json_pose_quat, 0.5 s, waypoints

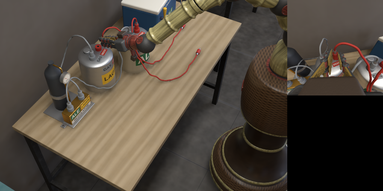R 879 151 299, 83 -36 -44, -40 -92 -1, 19. Base. Camera 314 1349 1460, 19 -61 -77, -96 -29 -1
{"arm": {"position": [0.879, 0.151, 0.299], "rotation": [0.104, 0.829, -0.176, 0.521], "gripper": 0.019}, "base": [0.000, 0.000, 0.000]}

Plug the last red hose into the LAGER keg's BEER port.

{"arm": {"position": [0.923, 0.128, 0.288], "rotation": [0.107, 0.826, -0.169, 0.527], "gripper": 0.000}}
